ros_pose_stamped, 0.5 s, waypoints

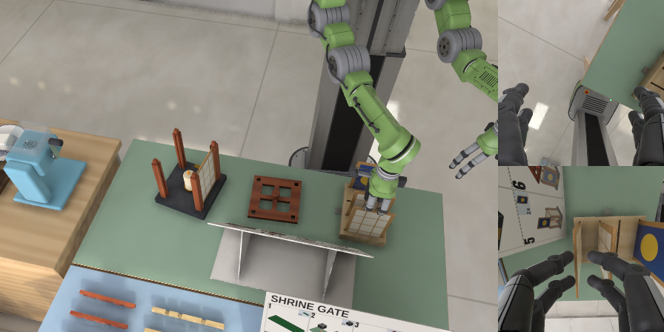R 571 -20 988, -1 0 -100, -99 12 0, 16, tips 18 -16 147, 18 16 146, -18 16 147, -18 -16 146. L 427 290 1010, 0 0 -100, 32 -95 0, 126, tips 18 74 147, 18 -74 147, -18 -74 147, -18 74 147. Base. Camera 1245 -310 2031, -59 -5 -80, -9 100 0
right_pose: {position: {x: 0.5714, y: -0.0205, z: 0.9882}, orientation: {x: 0.662, y: -0.749, z: -0.001, w: 0.003}}
right_gripper: {position: 0.0159}
right_thumb: {thumb_x: 0.0184, thumb_y: -0.0160, thumb_z: 0.1465}
right_index: {index_x: 0.0184, index_y: 0.0159, index_z: 0.1461}
right_middle: {middle_x: -0.0184, middle_y: 0.0157, middle_z: 0.1466}
right_ring: {ring_x: -0.0184, ring_y: -0.0157, ring_z: 0.1465}
left_pose: {position: {x: 0.4270, y: 0.2904, z: 1.0102}, orientation: {x: 0.987, y: 0.162, z: 0.002, w: 0.001}}
left_gripper: {position: 0.1261}
left_thumb: {thumb_x: 0.0184, thumb_y: 0.0740, thumb_z: 0.1466}
left_index: {index_x: 0.0184, index_y: -0.0741, index_z: 0.1465}
left_middle: {middle_x: -0.0184, middle_y: -0.0741, middle_z: 0.1465}
left_ring: {ring_x: -0.0184, ring_y: 0.0741, ring_z: 0.1465}
base: {forward: 0.0000, left: 0.0000, turn_left: 0.000}

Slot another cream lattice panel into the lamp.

right_pose: {position: {x: 0.5792, y: -0.0213, z: 0.9683}, orientation: {x: 0.662, y: -0.749, z: -0.001, w: 0.003}}
right_gripper: {position: 0.0165}
right_thumb: {thumb_x: 0.0184, thumb_y: -0.0152, thumb_z: 0.1465}
right_index: {index_x: 0.0184, index_y: 0.0166, index_z: 0.1461}
right_middle: {middle_x: -0.0184, middle_y: 0.0155, middle_z: 0.1466}
right_ring: {ring_x: -0.0184, ring_y: -0.0155, ring_z: 0.1465}
left_pose: {position: {x: 0.4269, y: 0.2904, z: 1.0102}, orientation: {x: 0.987, y: 0.162, z: 0.002, w: 0.001}}
base: {forward: -0.0001, left: -0.0002, turn_left: 0.000}
